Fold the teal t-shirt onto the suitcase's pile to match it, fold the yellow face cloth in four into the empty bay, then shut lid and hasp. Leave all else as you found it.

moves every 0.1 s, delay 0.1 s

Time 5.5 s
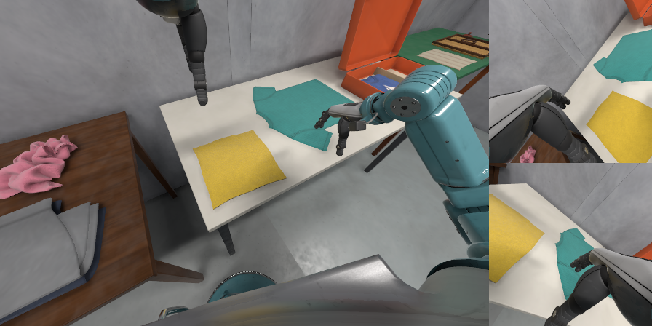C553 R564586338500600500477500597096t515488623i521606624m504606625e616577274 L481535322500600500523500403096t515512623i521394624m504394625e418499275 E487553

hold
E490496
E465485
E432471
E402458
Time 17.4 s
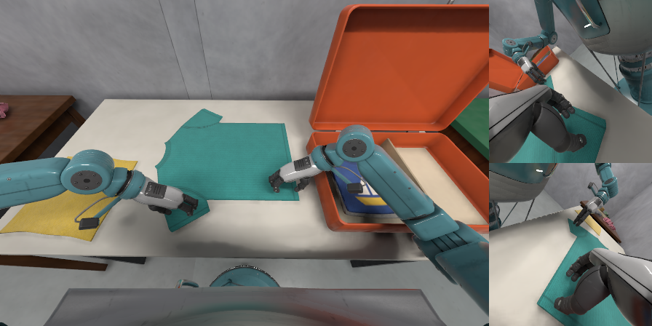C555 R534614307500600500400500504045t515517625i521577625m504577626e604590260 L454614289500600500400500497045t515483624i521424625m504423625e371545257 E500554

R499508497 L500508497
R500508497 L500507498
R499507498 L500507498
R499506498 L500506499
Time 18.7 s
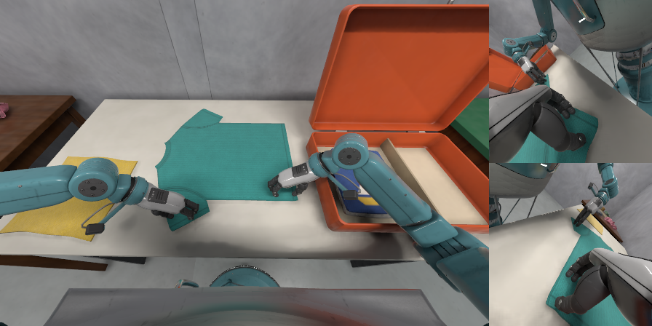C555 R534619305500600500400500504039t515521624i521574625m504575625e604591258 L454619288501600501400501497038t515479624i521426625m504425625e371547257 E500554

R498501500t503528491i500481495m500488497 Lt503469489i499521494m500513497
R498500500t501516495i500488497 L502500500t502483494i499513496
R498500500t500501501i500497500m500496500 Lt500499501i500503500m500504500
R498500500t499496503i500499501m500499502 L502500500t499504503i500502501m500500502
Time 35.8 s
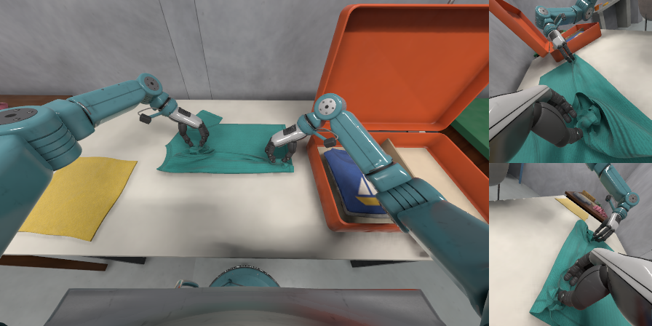C555 R532615337500599489401502515024t515527624i521566626m504566625e589583281 L455614355500599483401498484024t515473624i521433625m504433625e410550297 E500554

R501499509504505500500t500498500i500502500m500502500 L499499510507494501500
R501499509504505500500t500495500i500504500m500504500 L498499511506495500500t500504500i500496500m500496500
R501499509504505500500t500498500i500502500m500502500 L499499510506495500500
R501500508504505500500t500495500i500505500m500505500 L499499509507494501500t500504500i500496500m500496500
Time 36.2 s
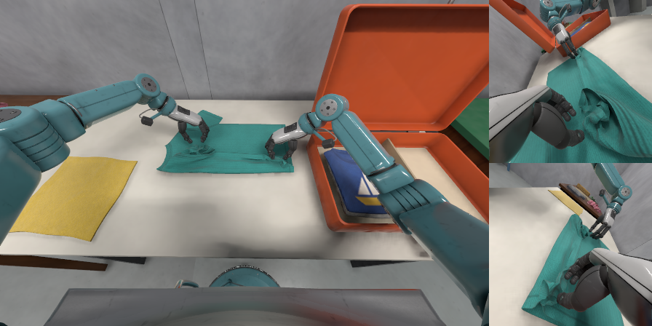C555 R532615340500600494402501522030t515525624i521569626m504569625e590583281 L455613359501600491403499477031t515476624i521430625m504430625e408549296 E500554

R501499507504505500500t500498500i500502500m500502500 L499498508506494501500
R500497506503507499500t500496500i500503500m500503500 L499496507504493500500t500503500i500497500m500497500
R499494506502510499500t500498500 L499493506502491500500t500503500
R499488505501511500500t500497500i500502500m500502500 L498488505501490500500
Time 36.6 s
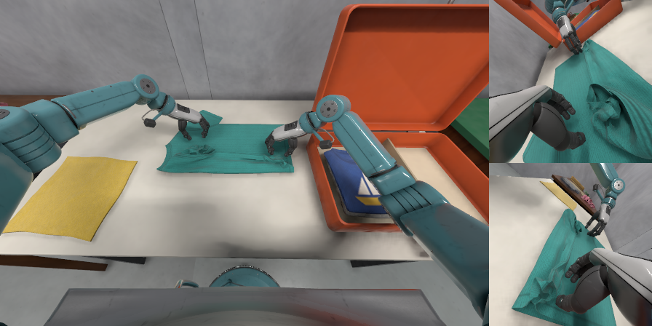C555 R533614343500600499405500530037t515521624i521573626m504573625e590584280 L455613363500600499405500468039t515480624i521426625m504426625e405549294 E500554

R499483505500511500500i500502500m500502500 L499484505500490500500t500502500i500499500m500499500e494486498
R498478505500512500500 L499480505500490500500e494483498
R497475504500512500500t500498500i500502500m500502500 L500477505500490500500t500501500i500498500m500498500e494483498
R497472504500511500500m500501500 L500475503500490500500t500501500m500499500e494483498
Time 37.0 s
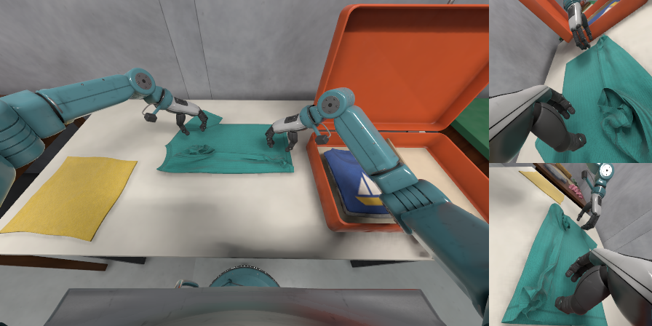C555 R532607346500600500411500546042t515518624i521575626m504576625e590583281 L454606365500600500411500454042t515482624i521425625m504425625e402543293 E500554

R497473504500510500500 L499476503500491500500e494483496
R498482502500507500500 L499484502500494500500
hold
hold
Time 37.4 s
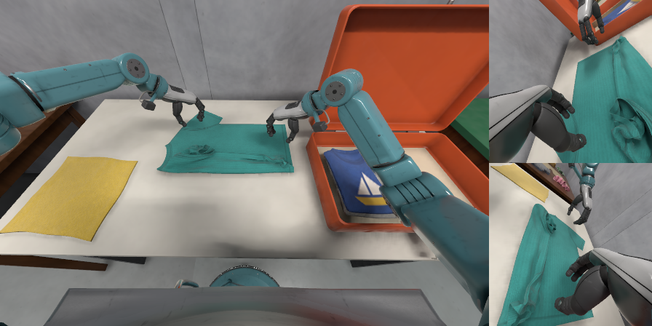C555 R531597347500600500418500558045t514517624i522577626m504577625e590580284 L454597367500600500417500444044t515483624i521423625m504423625e400537293 E500554

hold
B501501500
B509504500
B521510500
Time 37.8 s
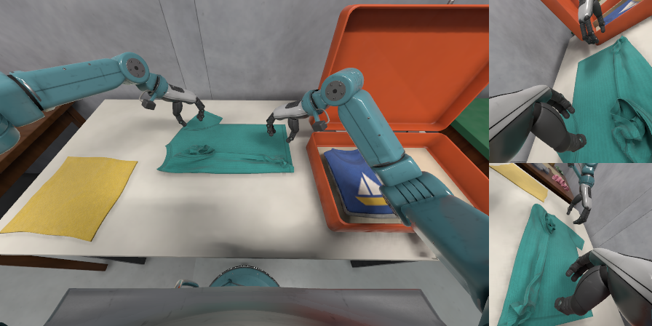C555 R531597347500600500419500558045t514517624i522577626m504577625e590580284 L454597367500600500418500443044t515483624i521423625m504423625e400537293 E500554

B530514500
B529513499
B518508499
hold
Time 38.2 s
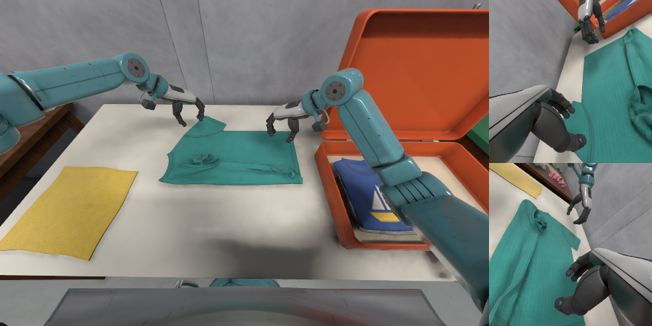C555 R531597347500600499419501558045t514517624i522577626m504577625e591580282 L454598366500600500418500443044t515483624i521423625m504423625e401537291 E500554

hold
hold
hold
hold
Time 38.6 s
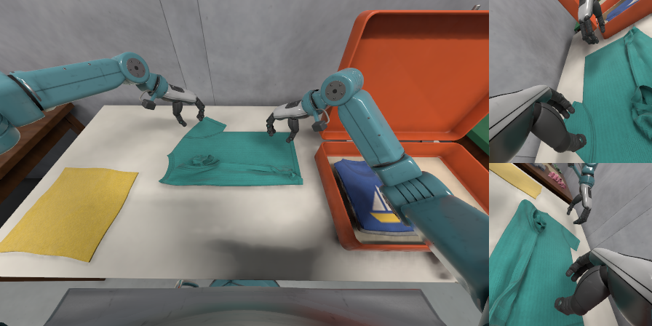C555 R531597347500600500419500558045t514517624i522577626m504577625e590580284 L454597366500600500418500443044t515483624i521423625m504423625e400537293 E500554

hold
hold
hold
L501502495502502500500
L503503490504504501500
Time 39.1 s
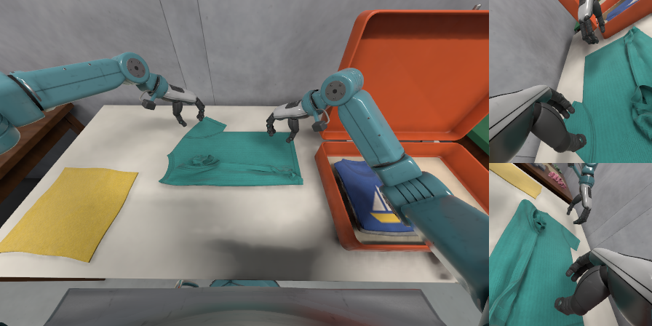C555 R531597347500600500419500558045t514517624i522577626m504577625e590580283 L454597366500600500418500443044t515483624i521423625m504423625e400537293 E500554

L504505485505505501500
L505506482506506501500
L505507479507508502500
L505508478508508502500
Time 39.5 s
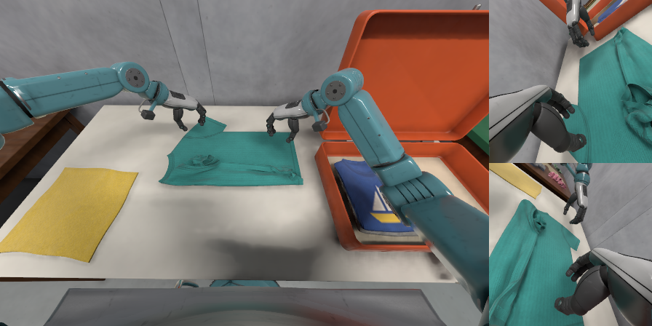C555 R531597347500600500419500558045t514517624i522577626m504577625e590580283 L455599361499600507414502449044t515483624i521423625m504423625e395537289 E500554

L506508476509509502500i500501500
L506509475509509502500i500499500e486498487
L506509474509509502500t500495500i500502500m500501500e488498489
L507508475509509501500t500499500i500501500e489500489
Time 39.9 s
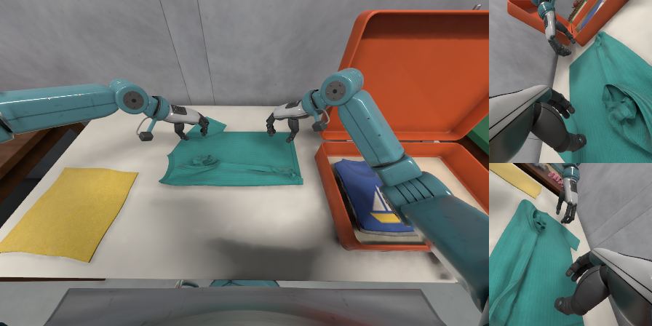C555 R531597347500600500419500558045t514517624i522577626m504577625e590580283 L458603352497598521408505461044t515483624i521423625m504423625e389537284 E500554

L506509475508509501500t500496500i500503500m500501500
L506508476508509502500t500501500i500499500
L505509478507508502500i500500501
L505507481507507501500
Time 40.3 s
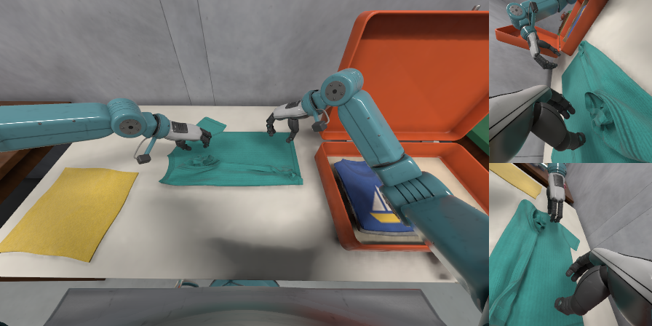C555 R531597347500600500419500558045t514517624i522577626m504577625e590580284 L460606342498594533404507475040t515480624i521425625m504424625e385538280 E500554

L504506484506506501500i500501500
L503504487504505501500
L502502493
L501501498501501500500
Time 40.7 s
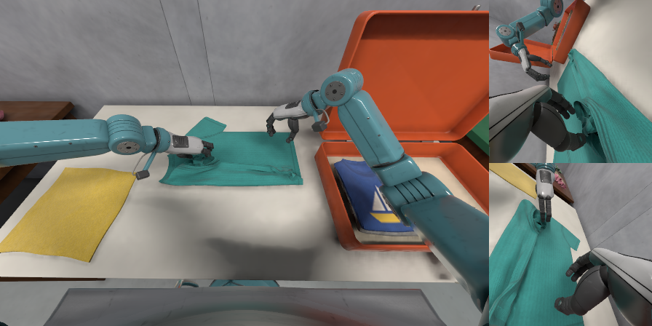C555 R531597347500600500419500558045t514517624i522577626m504577625e590580284 L462608335500591542402507484041t515481624i521425625m504425625e382540276 E500554

hold
hold
L499503500
L499507501
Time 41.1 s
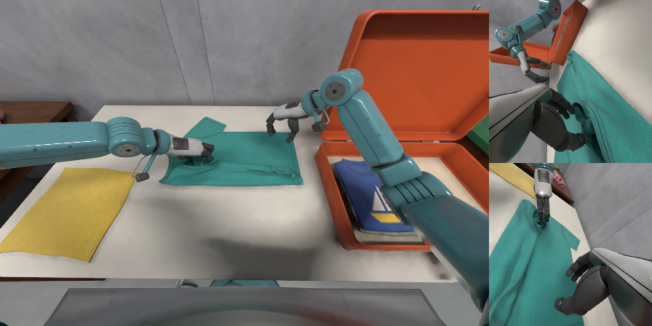C555 R531597347500600500419500558045t514517624i522577626m504577625e590580284 L462609334500590543401508485041t515481624i521425625m504425625e382541276 E500554

L499510501
L499510501
L499511501
L498511502
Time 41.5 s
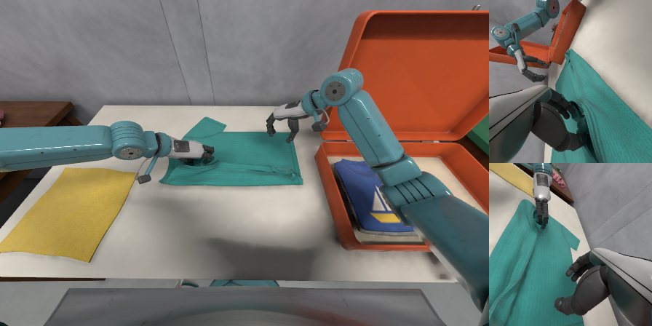C555 R531597347500600500419500558045t514517624i522577626m504577625e590580283 L462612335500591542401508485041t515481624i521425625m504425625e382542276 E500554

L499510502
L499508501
hold
hold
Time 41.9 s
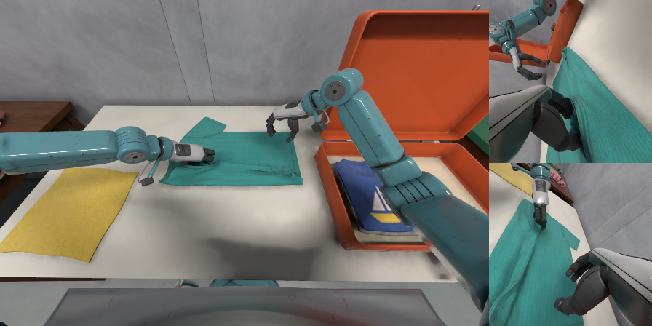C555 R531597347500600500419500558045t514517624i522577626m504577625e590580283 L461616335500591542401508485041t515481624i521425625m504425625e383544277 E500554

L500500500
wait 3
Lt500498500i500502500m500502500
Lt501494500i500504500
Lt502482497i500512498m500506499
Lt502472492i500518495m500509497
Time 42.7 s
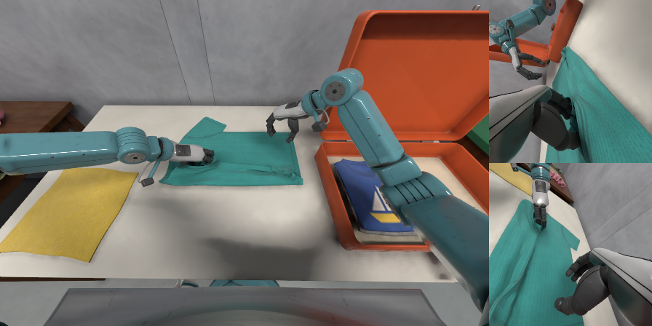C555 R531597347500600500419500558045t514517624i522577626m504577625e590580284 L461617335500591542401508485035t515478624i521428625m504426625e383545277 E500554

Lt502476492i500516495m500510497
Lt501489497i500508498m500507499
Lt500499501i500502501m500503501
Lt500502502i499501501
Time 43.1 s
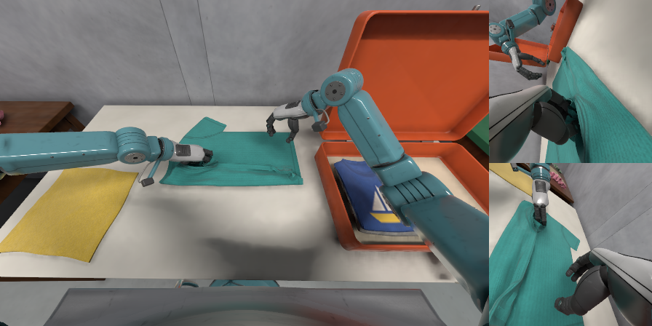C555 R531597347500600500419500558045t514517624i522577626m504577625e590580284 L461617335500591542401508485005t516458620i521441623m504437623e383545277 E500554

Lt500501501i499503500m500501501
Lt500501501i500502500m500502501
Lt500499500i500503500
Lt501492498i500507498m500504499
Lt501488496i500509497m500505498
L500501500t502479490i499516493m501509496
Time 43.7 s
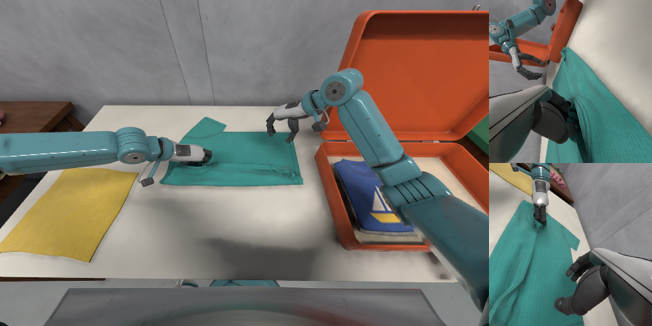C555 R531597347500600500419500558045t514517624i522577626m504577625e590580284 L461617335500591542401508485003t516459622i521442624m504440624e383545277 E500554

Lt503474486i499520491m501509496
Lt504470483i499523489m500509496
Li501524489m500508497
Lt505469482i502525488m500509496
Lt505469482i501526488
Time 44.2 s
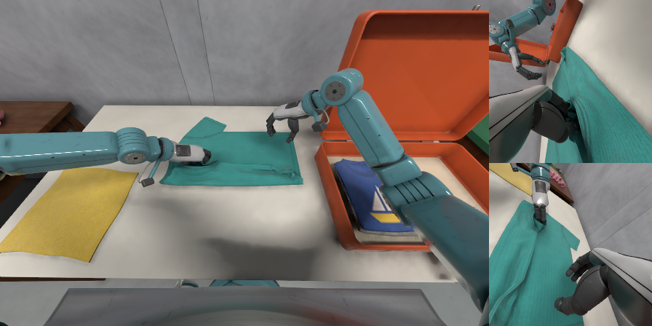C555 R531597347500600500419500558045t514517624i522577626m504577625e590580284 L461617335500591542401508485000t515457621i519442624m504445622e383545277 E500554

Lt505468481i500527487m501509496
Lm501508497
Lt504467481i499528487
Lm501508497
Li498528486m501508496
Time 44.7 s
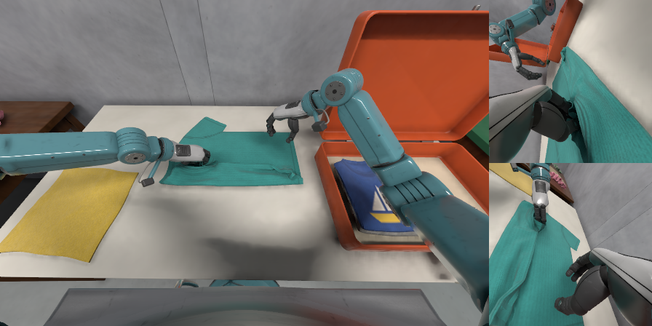C555 R531597347500600500419500558045t514517624i522577626m504577625e590580284 L461617335500591543401508485000t517457622i521442625m504448622e383545277 E500554

Lt504465480i499529486m501509496
L500500500499500500500t504465479i498529485
L500499502497500500500
L500497503496500500500t504464479i498530485m499510495e505487508
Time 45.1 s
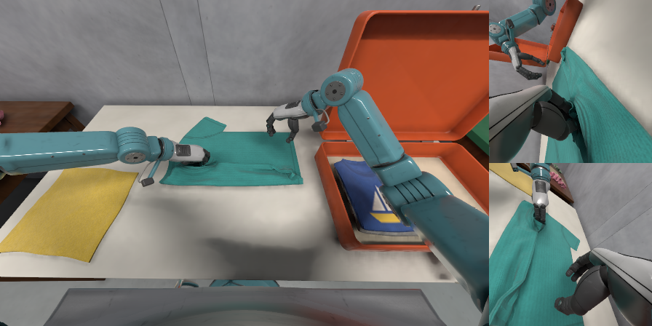C555 R531597347500600500419500558045t514517624i522577626m504577625e590580284 L461617335501591541401508485000t517458623i522443626m506448623e383545277 E500554

L499496505494500501500e507484510
L500494506492500501500e508485510
L500493508491500500500t504463478i498531484e508489509
L499494508490500500500e508495508
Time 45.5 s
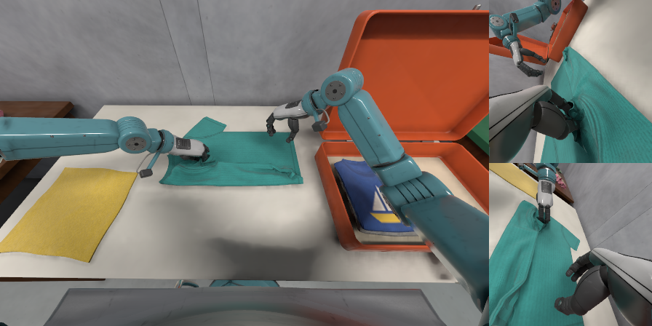C555 R531597347500600500419500558045t514517624i522577626m504577625e590580284 L461615337500595533401505484000t517457623i521442626m503451622e386539281 E500554

L499495509489500500500
L500495510489500500500
L500496511488500500500
L500497512488500500500
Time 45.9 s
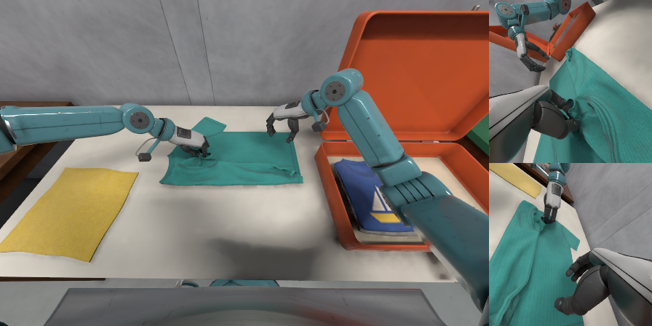C555 R531597347500600500419500558045t514517624i522577626m504577625e590580284 L461613341500598517401503484000t517457623i521442626m502451622e389539284 E500554

L499499512488500500500
L499500512488499500500
L499501512488499501500
L499501513489500501500
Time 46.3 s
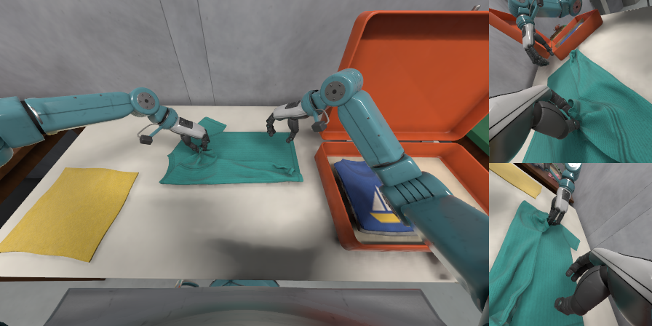C555 R531597347500600500419500558045t514517624i522577626m504577625e590580284 L460612346500600497401499483000t517457623i521442626m502451622e398542291 E500554

L498501513489500500500
L498501512490500500500
L499502512491500501500
L499503510492500501500
